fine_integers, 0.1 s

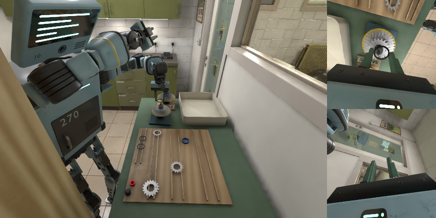R 321 356 579, 3 100 2, -54 0 84, 29. L 336 402 182, 0 -1 -100, -92 -39 0, 42. Base. Camera 715 -392 688, -34 76 -55, 91 41 1
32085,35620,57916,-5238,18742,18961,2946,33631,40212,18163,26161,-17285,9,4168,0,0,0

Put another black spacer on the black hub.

32177,35589,57874,-5223,18752,18964,2947,33397,42191,16154,26196,-17318,-29,3410,0,0,1
